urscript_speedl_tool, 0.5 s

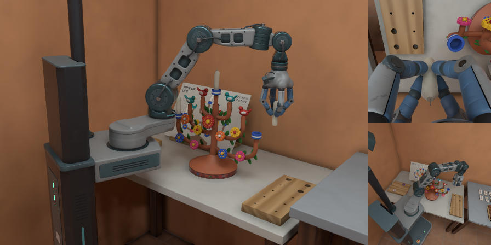R 353 406 1449, 1 100 0, -8 0 100, 15, tips 0 -17 157, 17 0 157, 0 17 158, -17 0 157. Base. Camera 712, 1 30 95, 100 -2 0

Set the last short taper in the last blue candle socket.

speedl(in_tool([0.104, 0.042, 0.021, 0.00, 0.00, 0.00]), a=5)
rq_move(254)
set_thumb([0.000, 0.000, 0.000])
set_index([0.000, 0.000, 0.000])
set_middle([0.000, 0.000, 0.000])
set_ring([0.000, 0.000, 0.000])
set_base([0.000, 0.000, 0.000])
